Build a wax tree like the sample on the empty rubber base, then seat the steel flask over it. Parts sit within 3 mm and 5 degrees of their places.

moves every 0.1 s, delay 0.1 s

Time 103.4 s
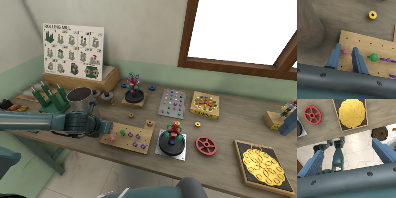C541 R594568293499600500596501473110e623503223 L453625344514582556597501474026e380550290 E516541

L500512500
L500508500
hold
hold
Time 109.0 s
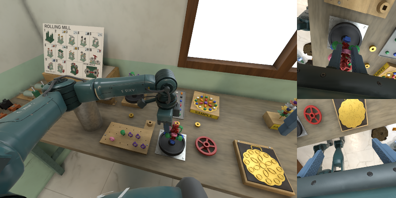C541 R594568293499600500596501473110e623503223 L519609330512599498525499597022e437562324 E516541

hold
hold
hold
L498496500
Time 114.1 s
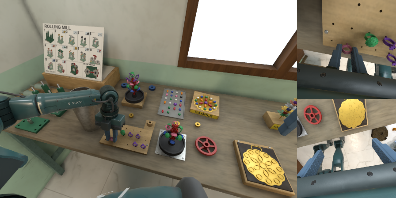C541 R594568293499600500596501473110e623503223 L459629330493596474597500474022e398563307 E516541

L508474499505489504500
L516475498507485504500
L525477496508483504500
L532480496508483504500
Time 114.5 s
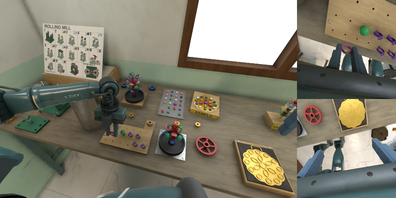C541 R594568293499600500596501473110e623503223 L462619329492598480599505487022e398559309 E516541

L536482496508483505500
L538484495508483505500
L539485495508482504500
L539486495509482504500e539495519
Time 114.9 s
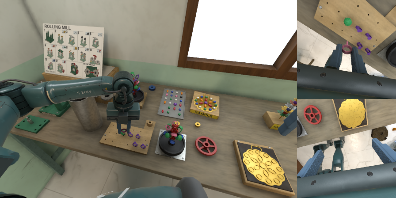C541 R594568293499600500596501473110e623503223 L477611327490599489598512513022e409559316 E516541

L540487494508483504500e543484520
L541488494508483504500e545476519
L541488495508483504500e547473516
L540488496508483505500e548474512
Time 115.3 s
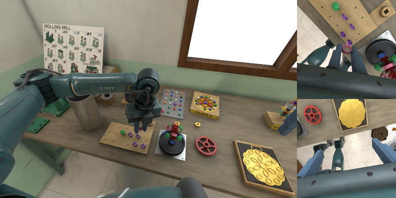C541 R594568293499600500596501473110e623503223 L494605325485599498591514538022e427554324 E516541

L539489496508483505500e551477507
L539491496509482504500e550477503
L539492496509483504500e551477499
L539493497508483504500e552478494
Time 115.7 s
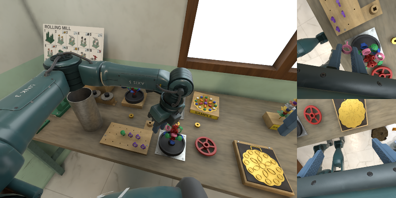C541 R594568293499600500596501473110e623503223 L510601323478597506577514562022e448544327 E516541

L539493499508483504500
L536498501508483504500
L533500502509483504500e545490485
L529505504509483504500e543491483
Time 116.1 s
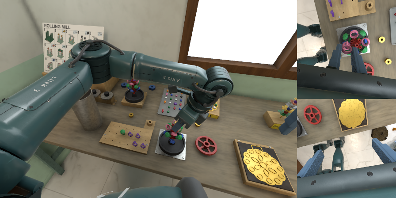C541 R594567293499600500596501473110e623503223 L526597323469595511559510580022e469536324 E516541

L525508506509483504500
L514513508508484504500
L503516508508485504500
L495516506505489503500
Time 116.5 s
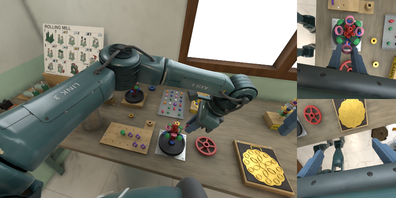C541 R594568293499600500596501473110e623503223 L536601324461591513539503592022e484537317 E516541

L493512503502495501500
L495507501501499500500
hold
hold
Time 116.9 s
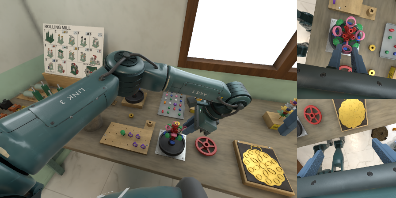C541 R594568293499600500596501473110e623503223 L534606326457589514527498596022e485540316 E516541

hold
L499500501
L497501501
L497502501
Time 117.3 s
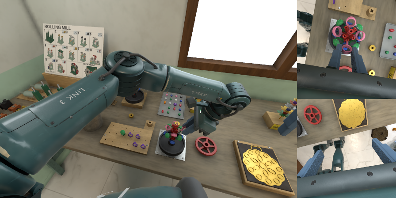C541 R594568293499600500596501473110e623503223 L534607327457589514527498596022e485540317 E516541

L497503500
L497504500
L497504501
L497504501
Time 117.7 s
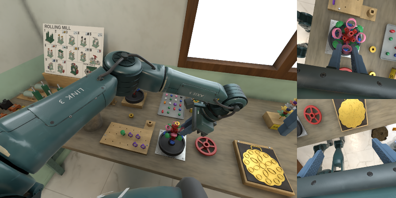C541 R594568293499600500596501473110e623503223 L533608327457589514527498596022e484540317 E516541

L496504501
hold
hold
hold
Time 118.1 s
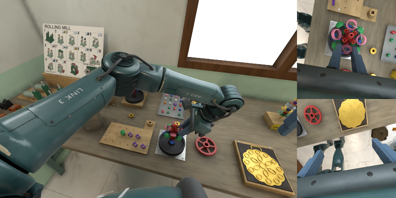C541 R594568293499600500596501473110e623503223 L532609327457589514527498596022e483541318 E516541

L500501500500501500504
hold
hold
hold
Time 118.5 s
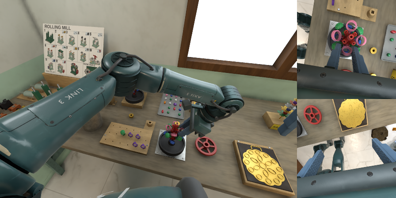C541 R594568293499600500596501473110e623503223 L532609327457589514528498596026e483541318 E516541

L501498500
L505492499
L510486498
L510483496500505500500
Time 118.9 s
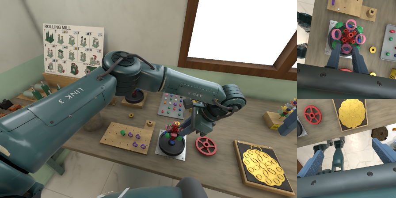C541 R594568293499600500596501473110e623503223 L532608327457589514528498596026e483540317 E516541

L507483496501511500500
L499486495502516501500
L491490495502519501500
L484494494501520501500
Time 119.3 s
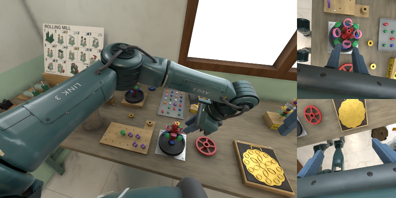C541 R594568293499600500596501473110e623503223 L534601325459588523544497590026e484536317 E516541

L480496494501519501500
L478498495502519502500
L478500496502519502500
L477502496501519502500
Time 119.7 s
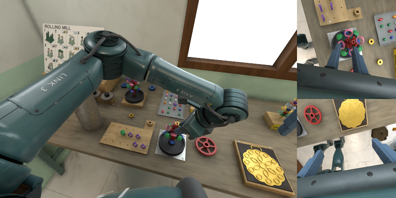C541 R594568293499600500596501473110e623503223 L526600323466587536568496573026e476531320 E516541

L477504497501519501500
L476506498501519501500
L477508499501519501500
L477510500501519502500
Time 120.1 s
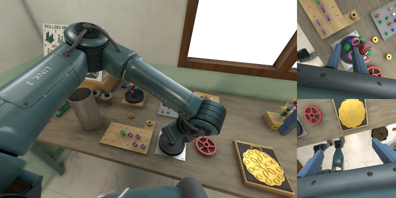C541 R594568293499600500596501473110e623503223 L517602322476585546586496552026e466528323 E516541

L477511500501519502500
L477513500501519502500
L477514501502519501500
L478514501502519501500
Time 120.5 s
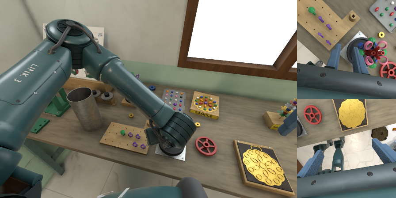C541 R594568293499600500596501473110e623503223 L507607322488584553597498526026e456527325 E516541

L479515501501519501500
L480516501501519501500
L481518501501519501500
L485519500501519502500
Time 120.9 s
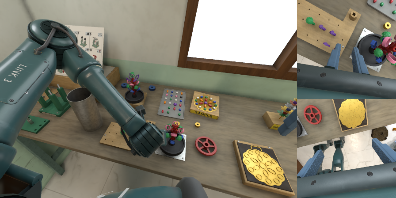C541 R594568293499600500596501473110e623503223 L498613323502582557600499498026e446527326 E516541

L489520500501518501500e480511500
L494518500501513501500e483516501
L497514500500507500500e488517500
L500508500500503500500e495512500
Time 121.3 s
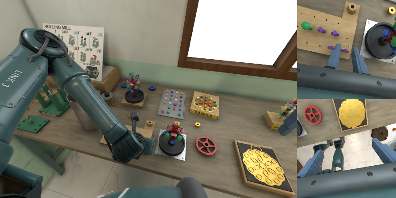C541 R594568293499600500596501473110e623503223 L494621323513582556597501476026e437531326 E516541

Le499504500
hold
hold
L501506501e498507501
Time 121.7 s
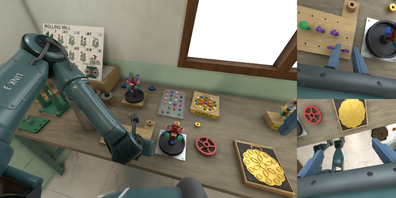C541 R594568293499600500596501473110e623503223 L494622323514582556597501474026e436534326 E516541

L501512502501500500500e499516501
L501515502e495522501
L500514501
L500511500
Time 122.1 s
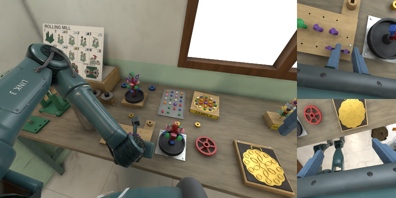C541 R594568293499600500596501473110e623503223 L494627323514581557597502474026e435540326 E516541

L500507500
L500504500
hold
hold
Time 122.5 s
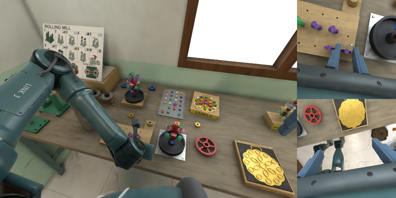C541 R594568293499600500596501473110e623503223 L494630323514581557597502474026e435543327 E516541

L500499500500500499495
hold
hold
hold
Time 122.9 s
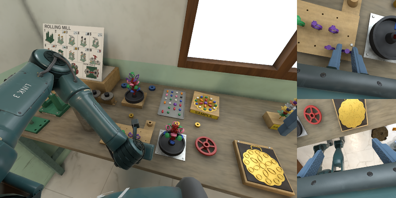C541 R594568293499600500596501473110e623503223 L494630323515581557597501474022e435543326 E516541

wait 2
L500492500
L500483501499499500500
L502477502496495500500
L504476503492492500500
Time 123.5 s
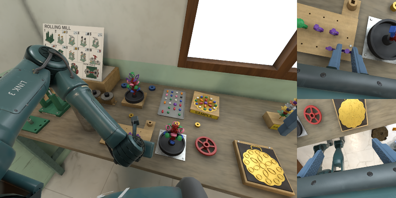C541 R594568293499600500596501473110e623503223 L494625324514582556597500475022e434540326 E516541

L509476507490489499500
L512477511488488498500
L515479512487487498500
L516480513487487498500
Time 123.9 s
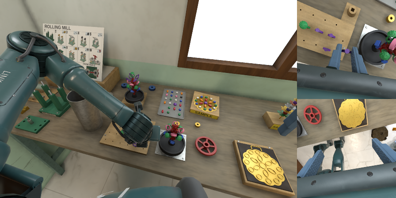C541 R594568293499600500596501473110e623503223 L498615327508589544600496491022e432532326 E516541

L517481514487487498500
L518481514487487498500
L518482513487487498500
L517482513487487498500
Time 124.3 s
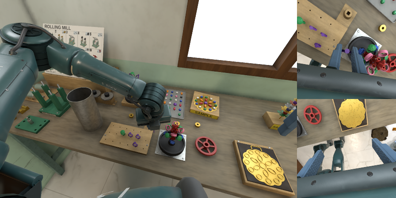C541 R594568293499600500596501473110e623503223 L506607332504596528599493512022e433528325 E516541

L517483513487487498500
L518484513487487498500
L518487511487487498500
L518489509487487498500
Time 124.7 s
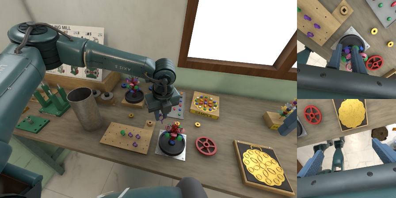C541 R594568293499600500596501473110e623503223 L513600338503600509595494532022e437528326 E516541

L516495504487487498500
L515501499488488498500
L511506495492492498500
L506508493497496499500
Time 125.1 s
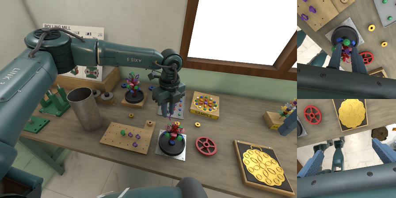C541 R594568293499600500596501473110e623503223 L520598339506599492587499549022e443531327 E516541

L502506495
hold
hold
hold
L501500499
